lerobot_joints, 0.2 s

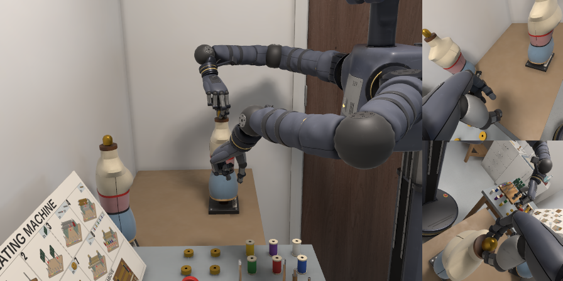R joints 98 55 -92 88 130 -87 -78, 492 -235 355, 0 0 -100, -37 93 0, 23, tips 15 26 124, 24 65 125, 7 65 125, -10 41 66, -21 39 59. L joints 84 59 -93 122 75 -46 37, 461 121 262, -15 -21 -97, -82 57 0, 10, tips 14 -29 124, 15 -65 126, 6 -44 74, -10 -40 66, -21 -39 60. Torso joints 716. Base. Camera 488 1152 680, 3 -96 -29, -100 -2 -3
{"right_j1.pos": 97.6, "right_j2.pos": 54.5, "right_j3.pos": -91.6, "right_j4.pos": 88.1, "right_j5.pos": 130.5, "right_j6.pos": -86.7, "right_j7.pos": -77.6, "right_grip.pos": 24, "right_thumb_x.pos": 15.0, "right_thumb_y.pos": 26.5, "right_thumb_z.pos": 124.1, "right_index_x.pos": 23.7, "right_index_y.pos": 65.2, "right_index_z.pos": 125.2, "right_middle_x.pos": 6.7, "right_middle_y.pos": 64.7, "right_middle_z.pos": 124.8, "right_ring_x.pos": -9.6, "right_ring_y.pos": 40.5, "right_ring_z.pos": 66.1, "right_little_x.pos": -21.2, "right_little_y.pos": 38.9, "right_little_z.pos": 59.3, "left_j1.pos": 84.2, "left_j2.pos": 59.5, "left_j3.pos": -92.7, "left_j4.pos": 122.1, "left_j5.pos": 75.4, "left_j6.pos": -46.4, "left_j7.pos": 36.5, "left_grip.pos": 11, "left_thumb_x.pos": 14.4, "left_thumb_y.pos": -29.1, "left_thumb_z.pos": 124.4, "left_index_x.pos": 14.9, "left_index_y.pos": -65.5, "left_index_z.pos": 125.8, "left_middle_x.pos": 6.5, "left_middle_y.pos": -43.7, "left_middle_z.pos": 73.8, "left_ring_x.pos": -9.9, "left_ring_y.pos": -40.4, "left_ring_z.pos": 66.0, "left_little_x.pos": -21.1, "left_little_y.pos": -39.3, "left_little_z.pos": 59.8, "t1.pos": 715.7, "forward.pos": 0.0, "left.pos": 0.0, "turn_left.pos": 0.0}

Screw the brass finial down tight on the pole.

{"right_j1.pos": 99.3, "right_j2.pos": 58.2, "right_j3.pos": -93.3, "right_j4.pos": 92.7, "right_j5.pos": 128.8, "right_j6.pos": -79.3, "right_j7.pos": -67.4, "right_grip.pos": 7, "right_thumb_x.pos": 16.0, "right_thumb_y.pos": 38.0, "right_thumb_z.pos": 121.1, "right_index_x.pos": 22.7, "right_index_y.pos": 61.4, "right_index_z.pos": 123.7, "right_middle_x.pos": 5.7, "right_middle_y.pos": 60.8, "right_middle_z.pos": 123.3, "right_ring_x.pos": -9.6, "right_ring_y.pos": 40.5, "right_ring_z.pos": 63.6, "right_little_x.pos": -21.2, "right_little_y.pos": 38.9, "right_little_z.pos": 57.3, "left_j1.pos": 84.3, "left_j2.pos": 59.5, "left_j3.pos": -92.7, "left_j4.pos": 122.2, "left_j5.pos": 75.4, "left_j6.pos": -46.5, "left_j7.pos": 36.6, "left_grip.pos": 11, "left_thumb_x.pos": 14.5, "left_thumb_y.pos": -29.4, "left_thumb_z.pos": 124.4, "left_index_x.pos": 14.7, "left_index_y.pos": -65.2, "left_index_z.pos": 125.7, "left_middle_x.pos": 6.3, "left_middle_y.pos": -44.0, "left_middle_z.pos": 73.7, "left_ring_x.pos": -9.9, "left_ring_y.pos": -40.5, "left_ring_z.pos": 65.8, "left_little_x.pos": -21.7, "left_little_y.pos": -39.1, "left_little_z.pos": 59.1, "t1.pos": 715.3, "forward.pos": 0.0, "left.pos": 0.0, "turn_left.pos": 0.0}
